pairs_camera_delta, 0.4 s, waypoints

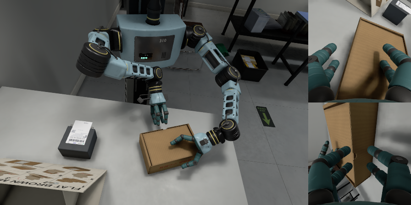R 29 88 833, 15 99 2, -27 2 96, 29, tips 18 -24 131, 19 22 131, -19 22 131, -19 -22 131. L 105 211 738, -87 47 17, -41 -86 31, 83, tips 18 50 131, 19 -50 131, -19 -50 131, -19 50 131. Base. Camera 770, 11 -65 -75

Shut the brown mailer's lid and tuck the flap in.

R: position x=+2 y=-13 z=-12 rotation rx=+2.5 ry=-0.4 rz=+0.7 grip=+2 thumb thumb_x=+0 thumb_y=-1 thumb_z=+0 index index_x=+0 index_y=+3 index_z=+0 middle middle_x=+0 middle_y=+3 middle_z=+0 ring ring_x=+0 ring_y=-3 ring_z=+0 | L: position x=+7 y=-11 z=-10 rotation rx=-0.9 ry=+0.6 rz=+0.2 grip=-3 thumb thumb_x=+0 thumb_y=-2 thumb_z=+0 index index_x=+0 index_y=+3 index_z=+0 middle middle_x=+0 middle_y=+2 middle_z=+0 ring ring_x=+0 ring_y=-7 ring_z=+0
